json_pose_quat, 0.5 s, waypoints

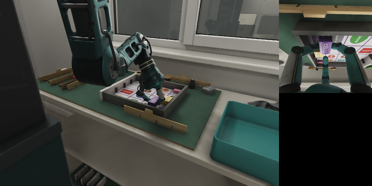R 441 5 65, 39 0 -92, 46 87 19, 39, tips 0 -27 152, 22 13 155, -28 16 152. Base. Camera -161 -275 407, 77 46 -43, 52 -86 1
{"arm": {"position": [0.441, 0.005, 0.065], "rotation": [0.191, 0.252, 0.947, 0.051], "gripper": 0.039, "thumb": [0.000, -0.027, 0.152], "index": [0.022, 0.013, 0.155], "middle": [-0.028, 0.016, 0.152]}, "base": [0.000, 0.000, 0.000]}

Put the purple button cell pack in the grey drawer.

{"arm": {"position": [0.441, 0.005, 0.040], "rotation": [0.192, 0.252, 0.947, 0.052], "gripper": 0.025, "thumb": [0.000, -0.023, 0.151], "index": [0.018, 0.010, 0.154]}}
